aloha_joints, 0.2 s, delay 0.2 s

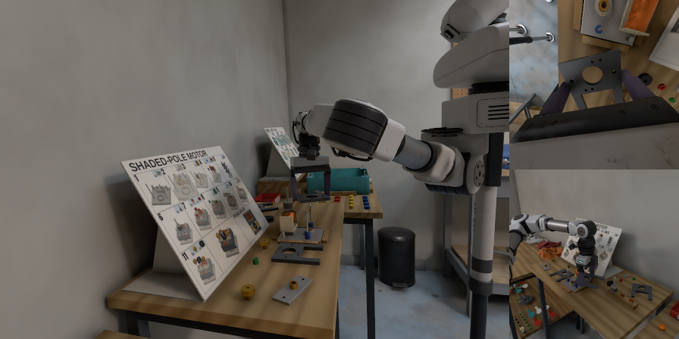R joints -54 109 74 126 66 91 -10, 595 -87 94, 1 0 -100, 91 42 1, 94. Torso joints 550. Base. Camera 470 806 304, 32 -94 -13, -95 -31 -7
[-0.940, 1.904, 1.298, 2.191, 1.151, 1.583, -0.168, 0.85, 0.550, 0.000, 0.000, 0.000]

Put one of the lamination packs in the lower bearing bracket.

[-1.146, 1.942, 1.165, 2.131, 1.047, 1.687, -0.732, 0.76, 0.550, 0.000, 0.000, 0.000]
